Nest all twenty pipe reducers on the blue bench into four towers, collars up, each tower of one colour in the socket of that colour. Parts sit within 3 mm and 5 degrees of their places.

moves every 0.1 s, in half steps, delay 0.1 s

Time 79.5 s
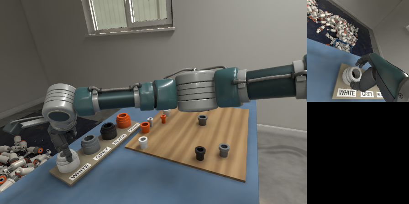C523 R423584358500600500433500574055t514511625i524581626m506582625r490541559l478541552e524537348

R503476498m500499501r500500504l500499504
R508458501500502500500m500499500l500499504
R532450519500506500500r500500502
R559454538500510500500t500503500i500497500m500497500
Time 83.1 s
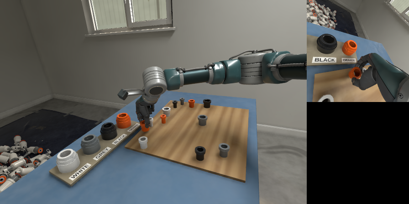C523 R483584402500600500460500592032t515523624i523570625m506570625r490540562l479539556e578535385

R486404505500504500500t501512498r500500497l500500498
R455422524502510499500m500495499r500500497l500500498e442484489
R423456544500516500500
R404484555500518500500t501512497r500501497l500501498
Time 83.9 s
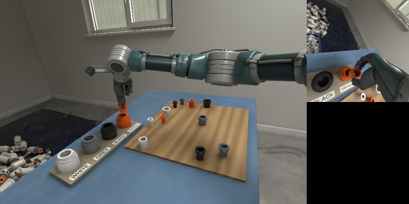C523 R460571416501600499475501597032t515523624i523570625m506570625r491541557l479540552e550531375

hold
R502500499r500502499l500501500
hold
hold
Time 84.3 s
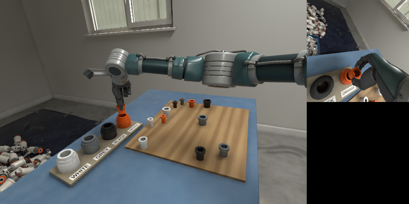C523 R458573417500600500476500597032t515523624i523570625m506570625r490543556l478541551e547532373

R502506496503500500500
R504512495
R505518496
R503520498
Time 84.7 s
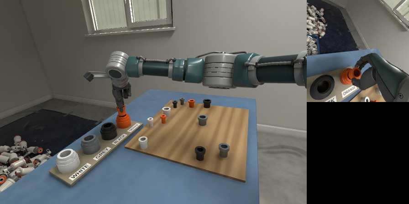C523 R458575417500600501476499597032t515523624i523570625m506570625r490543556l478542551e547533373

R502522499
R500522497t501509498i500495499m500496499
R503518498t500503500i500498500m500499500
R503514498t500499500i500501500m500501500
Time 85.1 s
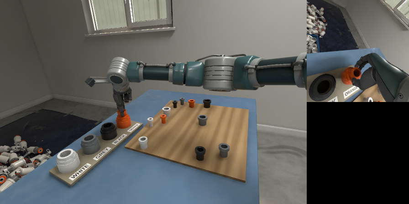C523 R458580417500600501476499597032t515523624i524570625m506570625r490543556l478542551e547535372

R503508498t500499500i499502500m500501500
R502504496t500499500i500502500m500502500
R502502496t500498500i500503500m500503500
Rt500494500i500506500m500506500r500499501l500499501
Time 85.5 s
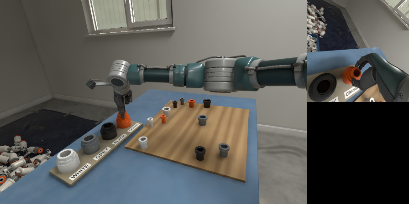C523 R459582417500600501476499597036t515521624i523572626m506572625r490543556l478542551e547536372

Rt500495500i500505500m500507501r500499502l500500503
Rm500508501r500498506l500499504
R502494499m500502500r500499504
R503474498r500499507l501498505
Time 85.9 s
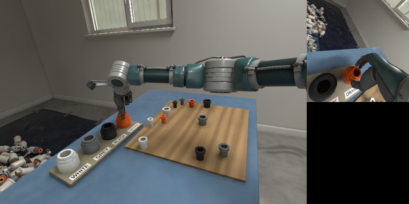C523 R458582417500600501476499597047t515516624i524578626m506579625r490541561l478541555e547536372

R510452500r500499505
R542448509r500499503
R576456520r500500502l500500502e570486542
R599474528r500500501e592488548
